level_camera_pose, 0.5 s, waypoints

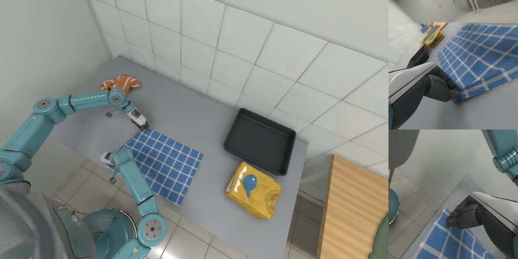R -329 872 260, 1 100 -1, -89 1 45, 0, tips 13 43 125, 20 48 125, 4 48 126. L -226 873 470, 0 100 0, -89 0 45, 0, tips 15 -38 126, 20 -53 126, 4 -52 126. Base. Camera 1692, 6 88 47, 100 -7 0
R418718315501600499411501545000t500500500i500500500m500500500 L444718367500600500411500545000t500500500i500500500m500500500 B500500500

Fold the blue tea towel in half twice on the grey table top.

R419715314500600500411500545000t502500500i501502501m500503500 L445715367499600500410499544000t502479492i499513495m500507496
